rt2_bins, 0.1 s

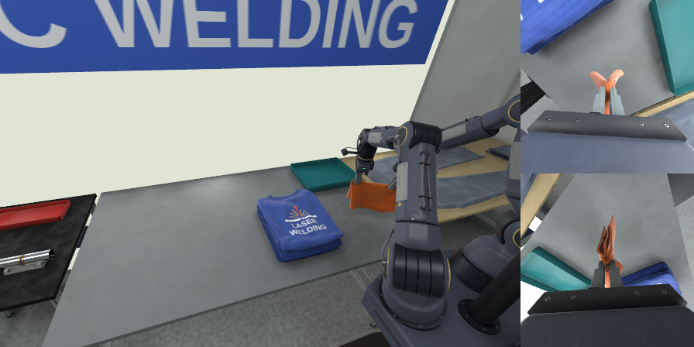R 482 -171 1007, 20 22 -96, -83 56 -5, 8. L 562 -48 1005, 5 -2 -100, 83 -56 5, 8. Base. Camera -155 674 1614, 80 -28 -54, -31 -95 3

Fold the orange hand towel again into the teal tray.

0 133 126 129 127 129 140 245 127 128 128 127 128 139 243 128 128 128
